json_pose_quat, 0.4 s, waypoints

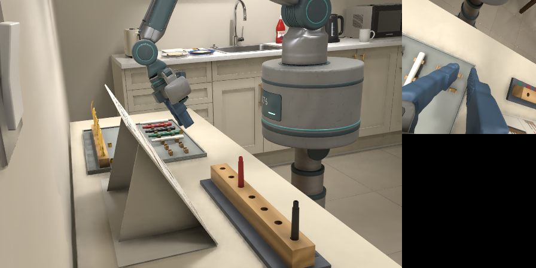R 476 62 106, -44 12 -89, -10 98 18, 22. Base. Camera 785 1216 444, -28 -91 -30, -95 30 -4
{"arm": {"position": [0.476, 0.062, 0.106], "rotation": [0.224, 0.068, -0.969, -0.076], "gripper": 0.022}, "base": [0.000, 0.000, 0.000]}

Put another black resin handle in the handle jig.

{"arm": {"position": [0.526, -0.083, 0.090], "rotation": [0.316, 0.021, -0.948, -0.018], "gripper": 0.021}}
